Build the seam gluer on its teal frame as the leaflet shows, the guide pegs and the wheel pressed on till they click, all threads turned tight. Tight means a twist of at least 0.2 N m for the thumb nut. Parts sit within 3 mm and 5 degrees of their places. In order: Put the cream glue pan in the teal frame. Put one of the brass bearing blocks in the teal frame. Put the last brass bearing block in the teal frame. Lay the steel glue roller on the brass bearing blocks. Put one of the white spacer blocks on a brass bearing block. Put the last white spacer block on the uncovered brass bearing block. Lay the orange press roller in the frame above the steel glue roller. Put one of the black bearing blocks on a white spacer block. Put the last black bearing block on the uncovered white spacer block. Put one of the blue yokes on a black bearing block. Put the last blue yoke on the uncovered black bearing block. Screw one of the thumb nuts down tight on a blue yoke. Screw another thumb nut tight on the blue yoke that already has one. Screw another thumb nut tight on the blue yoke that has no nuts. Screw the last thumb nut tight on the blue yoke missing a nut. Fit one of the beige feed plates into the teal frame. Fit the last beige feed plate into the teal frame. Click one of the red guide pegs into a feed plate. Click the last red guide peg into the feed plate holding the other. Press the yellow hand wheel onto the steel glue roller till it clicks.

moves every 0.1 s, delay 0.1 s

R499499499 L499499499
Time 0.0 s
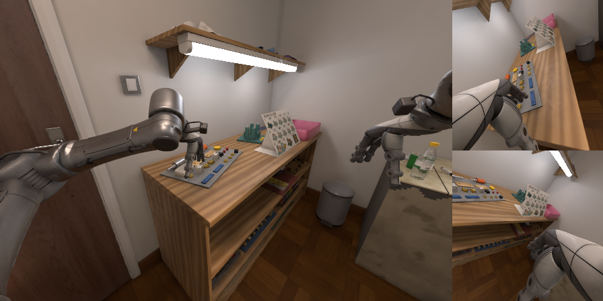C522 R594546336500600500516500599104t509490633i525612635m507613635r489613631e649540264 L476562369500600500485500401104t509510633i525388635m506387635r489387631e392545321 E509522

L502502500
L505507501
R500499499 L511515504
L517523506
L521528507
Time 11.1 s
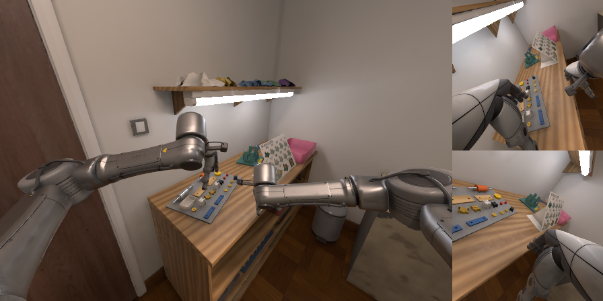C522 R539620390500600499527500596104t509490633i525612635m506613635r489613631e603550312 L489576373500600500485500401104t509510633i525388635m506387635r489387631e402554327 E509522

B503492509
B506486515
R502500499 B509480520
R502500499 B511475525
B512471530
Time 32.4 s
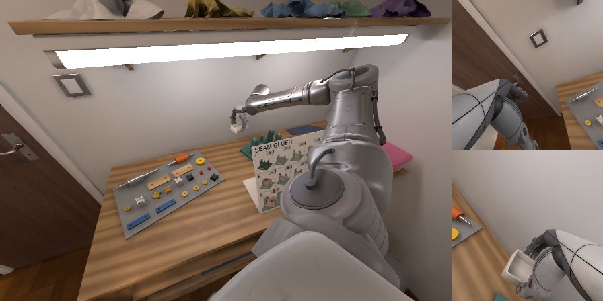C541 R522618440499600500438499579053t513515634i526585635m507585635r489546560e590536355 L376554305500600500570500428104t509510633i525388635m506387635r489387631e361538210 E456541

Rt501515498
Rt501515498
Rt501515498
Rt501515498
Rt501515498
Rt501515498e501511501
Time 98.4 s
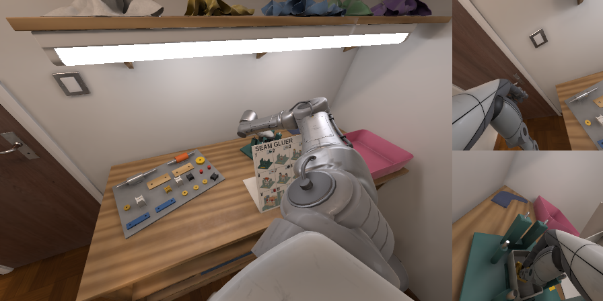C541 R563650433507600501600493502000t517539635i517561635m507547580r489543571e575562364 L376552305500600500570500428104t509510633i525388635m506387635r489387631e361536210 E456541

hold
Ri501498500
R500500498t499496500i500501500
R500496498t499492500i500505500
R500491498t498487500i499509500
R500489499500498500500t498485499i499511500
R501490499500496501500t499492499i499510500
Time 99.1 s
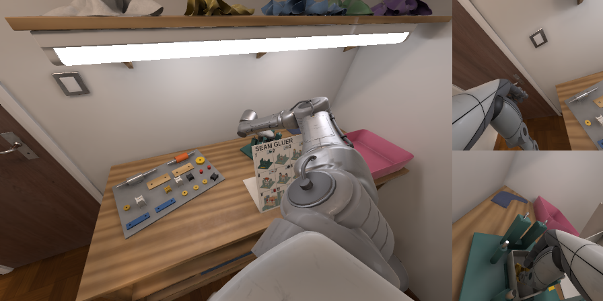C541 R563649433507600501600493502008t515532635i517566635m507547580r489543571e576561363 L376552305500600500570500428104t509510633i525388635m506387635r489387631e361536210 E456541

R501493498500495501500t500498500i499506500
R501495498500495502500t500502500
R500497499500495502500
R501497499500495501500t500501500
R501497499500495501500
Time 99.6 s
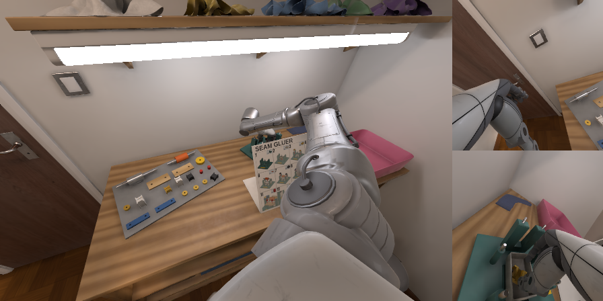C541 R563646433505600501599495510019t515526634i516575635m507547580r489543571e579558362 L376552305500600500570500428104t509510633i525388635m506387635r489387631e361536210 E456541

R501497498500496501500
R501497498500498501500
hold
hold
hold
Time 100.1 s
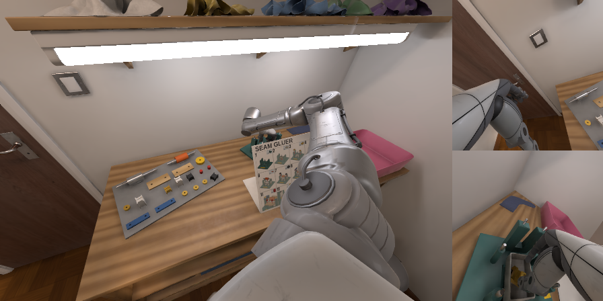C541 R563646433503600501599497516019t515526634i516575635m507547580r489543571e581556361 L376552305500600500570500428104t509510633i525388635m506387635r489387631e361536210 E456541

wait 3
Re495496502
Re491491505
Re489488506
Re489487506
R500498499e488488505 Le500502502
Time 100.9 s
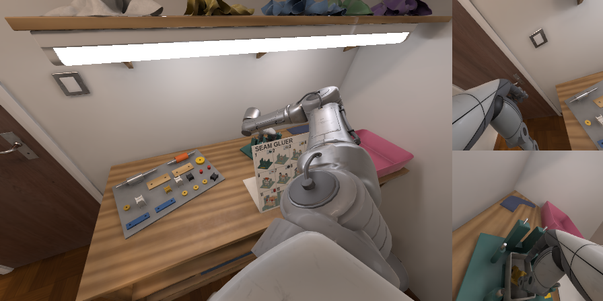C541 R563646433503600501599497516019t515526634i516575635m507547580r489543571e578551363 L376552305500600500570500428104t509510633i525388635m506387635r489387631e361536210 E456541

Re489491504
hold
hold
hold
hold
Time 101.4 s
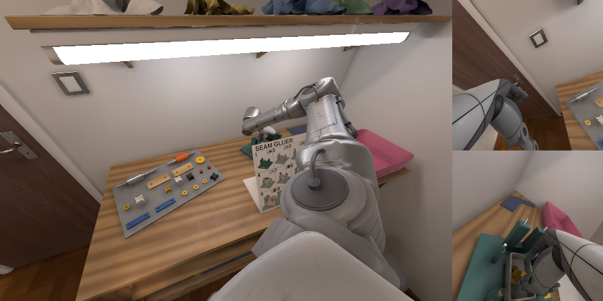C541 R563645433503600501599497516019t515526634i516575635m507547580r489543571e576548363 L376552305500600500570500428104t509510633i525388635m506387635r489387631e361536210 E456541

R499503498t500502500i500499500
R498508498t501508499i501492499m500500499r500500499
R498510498t500501500i500499500m499500500r500500501
R498508499t501507499i501493499m500500499r500500499
R499507499t499497501i499503501m500500501r500500501
R500506498
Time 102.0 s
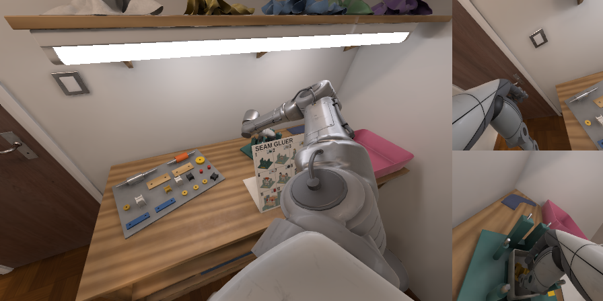C541 R562650433503600501599497516010t516532633i517570635m507547580r489543571e574551364 L376552305500600500570500428104t509510633i525388635m506387635r489387631e361536210 E456541

R500505498
R500505498t500498500
hold
R500500499
hold
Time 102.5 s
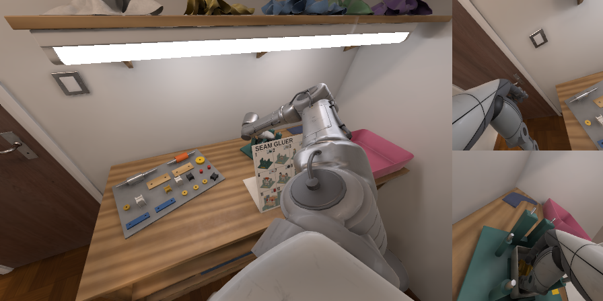C541 R562652433503600501599497515017t515527634i516573636m507547581r489543572e574552364 L376552305500600500570500428104t509510633i525388635m506387635r489387631e361536210 E456541

hold
Rt500502500i500496500
Rt501505500i501493500
Ri501493500
Rt500502500i500497499
Rt501508498i501491497m500500499r500500499
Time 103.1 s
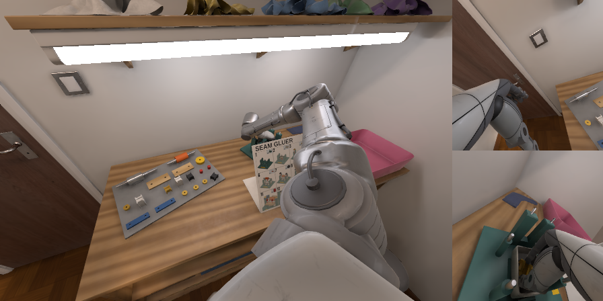C541 R562652433503600501599497516013t515529635i517569636m507547581r489543572e574552364 L376552305500600500570500428104t509510633i525388635m506387635r489387631e361536210 E456541

Rt501515496i502484495m500500496r500500497
Rt502521494i503479493
Rt502521494m500500496r500500497
Rt502522493m500500497r500500497
Rt502521493m500500497r500500497
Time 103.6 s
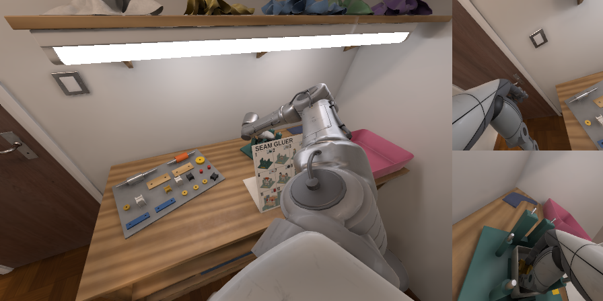C541 R562652433503600501599497516011t515530634i516567635m507547576r489543568e574552364 L376552305500600500570500428104t509510633i525388635m506387635r489387631e361536210 E456541

Rt502521494m500500497r500500497
Rt502521494m500500497r500501497
Rt502521494m500500497r500501497
R500498499t502521494m500500497r500501497
R500493499t502521494m500500497r500501497
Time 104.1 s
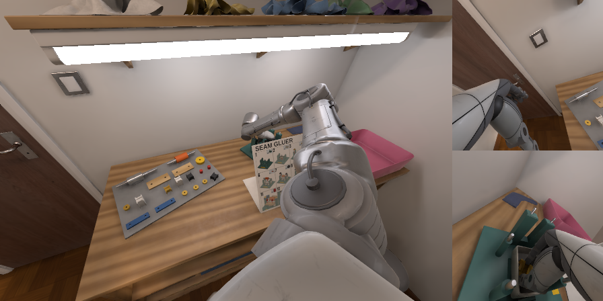C541 R562652433503600501599497516011t515530634i516567636m507548572r489544563e574552364 L376552305500600500570500428104t509510633i525388635m506387635r489387631e361536210 E456541

R500488498t502521494m500500497
R500485498t502521494m500501498r500501499
R500484498t502521494r500502499
R500485499499500500500t502521494m500501499
R500487499t502521494
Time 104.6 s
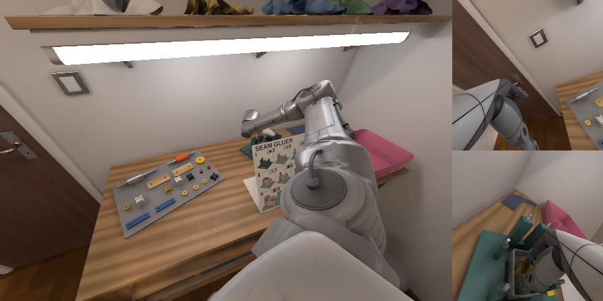C541 R562647433503600501599497516012t515530634i516567636m507548568r489547560e576549364 L376552305500600500570500428104t509510633i525388635m506387635r489387631e361536210 E456541

R500491499t502521494
Rt502521494
Rt502521494
Rt502521494
Rt502521494
Rt502521494
Rt502521494
Rt502521494
R500497498t501521494
R499490498t501521494
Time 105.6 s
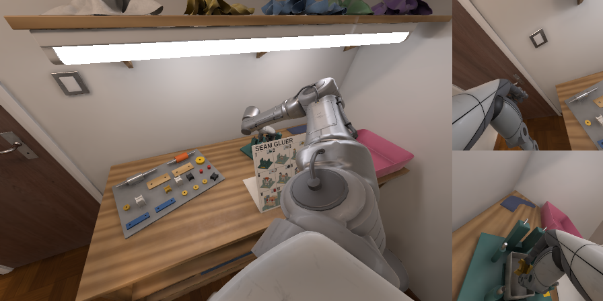C541 R562644433503600500599497516012t515530634i516567636m507549568r489547560e576548363 L376552305500600500570500428104t509510633i525388635m506387635r489387631e361536210 E456541

R498480499501499501500t501521494e501488499
R497466499500498501500t501521494
R495454498500498502500t501521494
R491449497500498502500t501521494
R485453496500497502500t501521494
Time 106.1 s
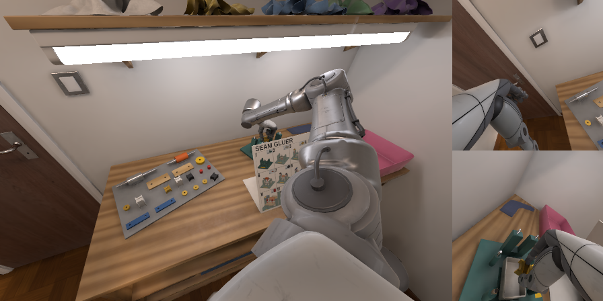C541 R560630433501600501598499518012t515530634i516567636m507549568r489547560e581538360 L376552305500600500570500428104t509510633i525388635m506387635r489387631e361536210 E456541

R470471495499496501500t501521494
R456490494499495500500t501521494
R446502493500493500500t501521494
R444505493500493500500t501521494e469509514
R444507492500493500500t501521494e465508514
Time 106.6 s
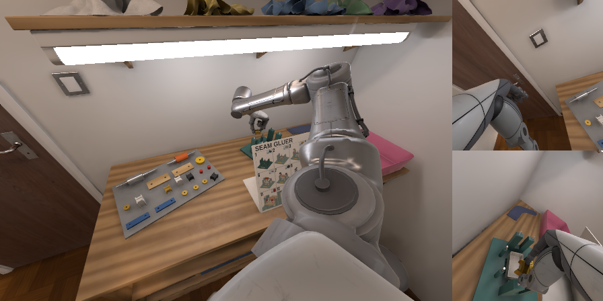C541 R541621430500600500596500527012t515530634i516567636m507549568r489547560e573538364 L376552305500600500570500428104t509510633i525388635m506387635r489387631e361536210 E456541

R446510491500494500500t501521494
R454519492500495500500t501521494
R463530493501496499500t501521494
R475539495t501521494
R484542496501499499500t501521494
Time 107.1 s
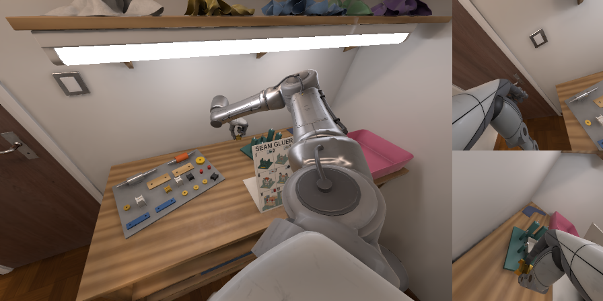C541 R517632427501600500593499536012t515530634i516567636m507549568r489547560e557547369 L376552305500600500570500428104t509510633i525388635m506387635r489387631e361537210 E456541

R491542497t501521494
R494539496501500499500t501521493
R496530497t501521493e483519501
R498521498t501521494
R499510499t501521494
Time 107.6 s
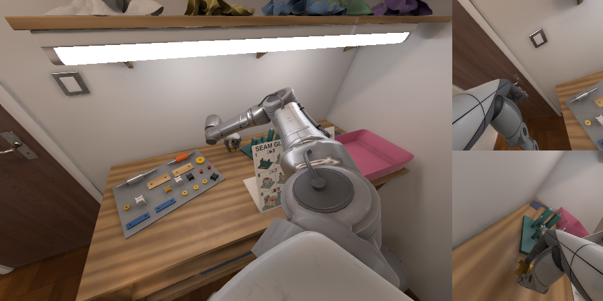C541 R512652426503600501593497536012t515530634i516568636m507549568r489547560e549558370 L376552305500600500570500428104t509510633i525388635m506387635r489387631e361536210 E456541

Rt501521494
Rt501521494
Rt501521494
R500498498t501521494
Rt501521493
Rt501521493
Rt501521494
